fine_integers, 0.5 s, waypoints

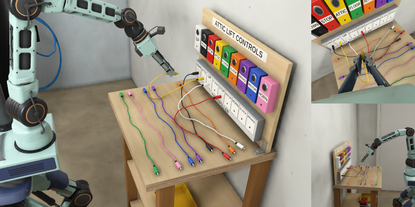R 588 61 207, 59 -14 -79, -22 -98 0, 12. Base. Camera 159 -1032 823, 27 79 -55, 95 -32 0
58777,6101,20695,28899,-3168,9765,1230,0,0,0

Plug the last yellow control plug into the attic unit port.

72133,6374,20123,29702,30,10258,0,11,1,-1
